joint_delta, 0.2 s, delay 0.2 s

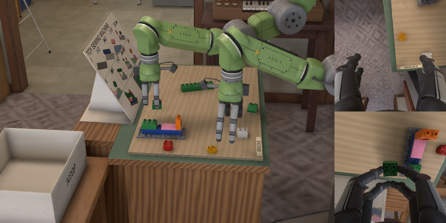R joints 2 31 28 47 129 136 51, 634 -221 92, -1 0 -100, 24 97 -1, 25, tips 18 -20 146, 18 21 147, -18 5 141, -18 -4 141. L joints -18 -19 84 49 63 -151 141, 468 72 135, 0 0 -100, -51 -86 0, 126, tips 18 74 147, 18 -74 147, -18 -74 147, -18 74 147. Torso joints 707. Base. Camera 968 1285 891, -22 -85 -48, -97 26 -2

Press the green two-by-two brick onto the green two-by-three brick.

R448669351415579383694485t501530484i500456474m500475485r500525484 L500499501500501500501500 B500500500
